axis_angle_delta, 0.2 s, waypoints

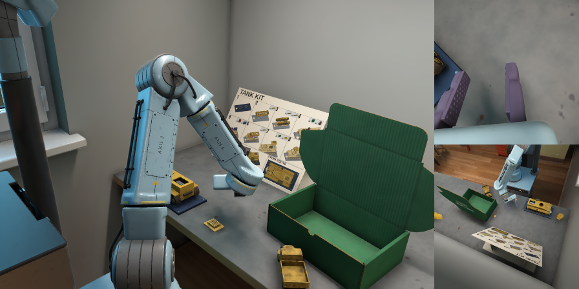R 489 151 80, 51 62 -60, 77 -64 0, 46. Camera -233 -529 663, 62 67 -41, 73 -68 1

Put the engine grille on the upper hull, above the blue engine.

position: -2.1 -2.1 -1.0; rotation: -0.11 0.03 0.99 9.6
